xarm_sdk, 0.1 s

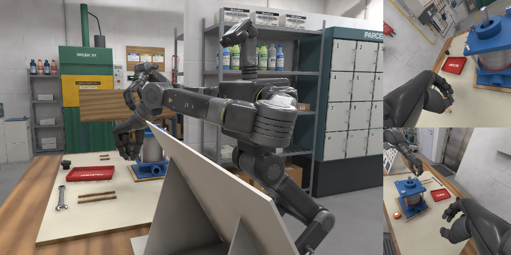R 438 -253 232, -17 30 -94, 87 50 0, 19, tips 15 30 124, 24 64 126, 6 63 125, -10 41 66, -21 39 59. L 536 157 125, 5 -5 -100, -66 75 -7, 3, tips 15 -37 124, 24 -55 126, 6 -56 125, -10 -42 56, -22 -41 51. Base. Camera 647 971 343, -35 -92 -16, -93 36 1
right.set_servo_cartesian([437.9, -252.6, 232.4, 179.7, -19.9, 120.2])
right.set_gripper_position(166)
right.move_thumb(14.5, 29.7, 124.4)
right.move_index(24.0, 63.6, 125.6)
right.move_middle(6.5, 63.4, 125.0)
right.move_ring(-9.6, 40.5, 66.0)
right.move_little(-21.0, 39.4, 59.3)
left.set_servo_cartesian([535.6, 157.0, 124.7, -176.0, 0.1, -138.4])
left.set_gripper_position(31)
left.move_thumb(15.3, -37.1, 123.8)
left.move_index(24.4, -55.4, 125.6)
left.move_middle(6.3, -55.7, 124.8)
left.move_ring(-10.0, -41.9, 56.1)
left.move_little(-21.7, -41.2, 50.9)
base.move(0.0, 0.0, 0.0)

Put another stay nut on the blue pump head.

right.set_servo_cartesian([437.9, -252.5, 232.4, 179.7, -19.9, 120.2])
right.set_gripper_position(165)
right.move_thumb(14.5, 29.0, 124.2)
right.move_index(24.0, 63.4, 125.5)
right.move_little(-21.6, 39.5, 58.8)
left.set_servo_cartesian([518.6, 123.4, 168.6, -176.0, 0.1, -138.9])
left.set_gripper_position(0)
left.move_thumb(17.0, -52.8, 118.1)
left.move_index(22.1, -46.7, 121.5)
left.move_middle(5.9, -47.9, 121.0)
left.move_ring(-10.5, -41.5, 56.7)
left.move_little(-21.3, -41.3, 50.8)
base.move(0.1, 0.2, 0.0)
